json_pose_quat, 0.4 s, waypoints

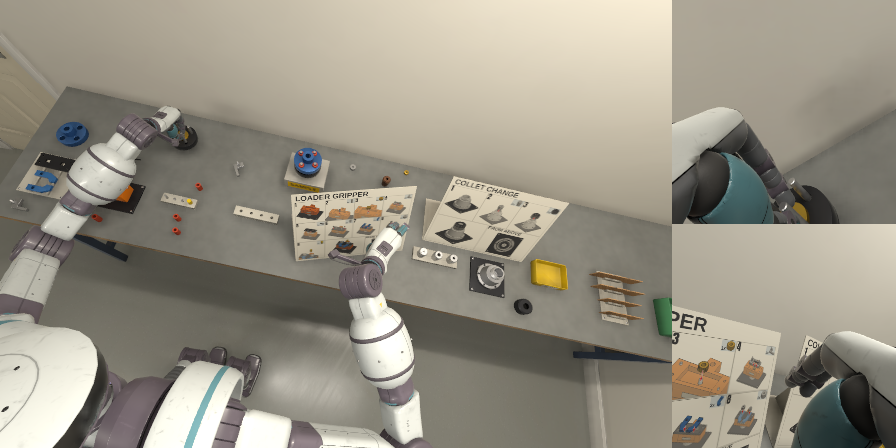R 568 -517 246, 30 -17 -94, 81 -48 35, 119, tips 21 -14 152, 30 130 154, 6 130 155. L 866 294 113, 17 4 -98, -98 -9 -17, 0, tips 22 -44 153, 25 -69 155, 9 -56 79. Base. Camera 231 -329 1169, 37 -3 -93, 20 -97 11
{"right": {"position": [0.568, -0.517, 0.246], "rotation": [0.150, 0.855, 0.489, 0.090], "gripper": 0.119, "thumb": [0.021, -0.014, 0.152], "index": [0.030, 0.130, 0.154], "middle": [0.006, 0.130, 0.155]}, "left": {"position": [0.866, 0.294, 0.113], "rotation": [0.073, -0.736, 0.671, -0.048], "gripper": 0.000, "thumb": [0.022, -0.044, 0.153], "index": [0.025, -0.069, 0.155], "middle": [0.009, -0.056, 0.079]}, "base": [0.000, 0.000, 0.000]}

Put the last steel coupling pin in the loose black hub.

{"right": {"rotation": [0.151, 0.853, 0.491, 0.092], "thumb": [0.021, -0.013, 0.152]}, "left": {"position": [0.865, 0.294, 0.111], "rotation": [0.074, -0.736, 0.671, -0.048], "thumb": [0.025, -0.054, 0.151], "index": [0.026, -0.061, 0.152], "middle": [0.009, -0.055, 0.080]}}
